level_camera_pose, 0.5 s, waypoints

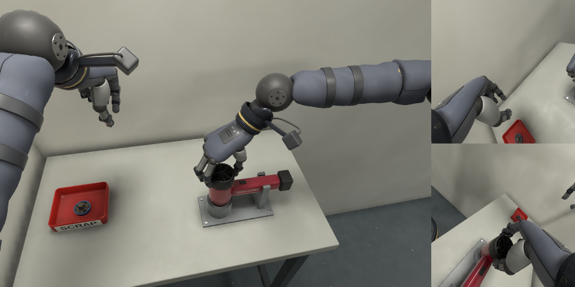R 34 507 373, 1 100 -1, -93 0 -37, 50, tips 14 15 124, 24 79 125, 6 80 125, -10 40 61, -21 40 55. L -188 359 408, 0 100 0, -5 0 -100, 12, tips 15 -27 124, 15 -66 125, 7 -44 75, -10 -40 66, -21 -39 59. Base. Camera 658, 3 73 68, 100 -4 0
R509627343501600499407500463050t500500500i500500500m500500500r500500500l500500500 L453590352500600500495500400012t500500500i500500500m500500500r500500500l500500500 B500500500

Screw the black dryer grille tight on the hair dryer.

R509627343500600499404501527036t501512498i499493499m500491498r500501496l500502497 Lt500499500i501500500m500500499
